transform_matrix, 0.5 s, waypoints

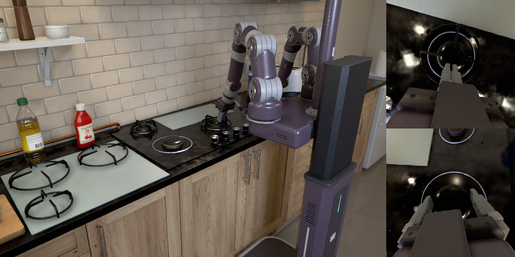R 452 -304 956, 61 13 -79, 20 -98 0, 93. L 447 17 964, 37 -1 -93, -1 -100 1, 6. Base. Camera -581 1112 1523, 70 -61 -38, -66 -75 -2
right matrix: 0.771 0.199 0.606 0.452 0.154 -0.980 0.126 -0.304 0.619 -0.004 -0.786 0.956; gripper: 0.093
left matrix: 0.927 -0.011 0.375 0.447 -0.008 -1.000 -0.009 0.017 0.375 0.006 -0.927 0.964; gripper: 0.006
base: 0.000 0.000 0.000

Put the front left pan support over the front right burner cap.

right matrix: 0.807 0.199 0.556 0.453 0.164 -0.980 0.112 -0.304 0.567 0.001 -0.824 0.953; gripper: 0.094
left matrix: 0.928 -0.011 0.373 0.447 -0.009 -1.000 -0.008 0.018 0.373 0.004 -0.928 0.964; gripper: 0.024
